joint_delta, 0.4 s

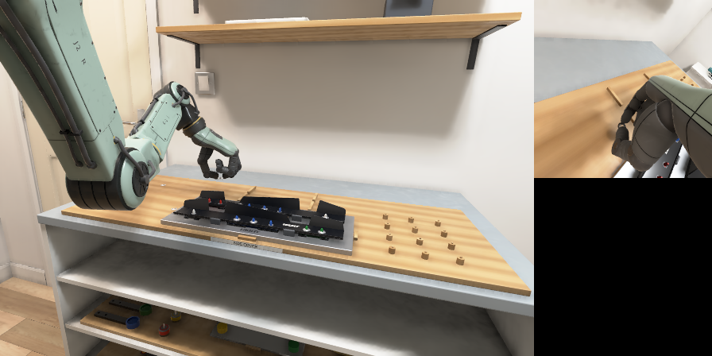R joints -34 20 97 -35 -100 69, 606 230 63, 7 9 -99, 73 -69 -1, 1, tips 22 40 128, 24 69 130, 8 52 84, -13 49 75. Torso joints 679. Base. Camera -8 -375 312, 78 56 -27, 59 -81 3

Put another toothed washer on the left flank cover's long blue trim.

R590415625527503411499t500501500i500498500m500500500r500500501 B500500500
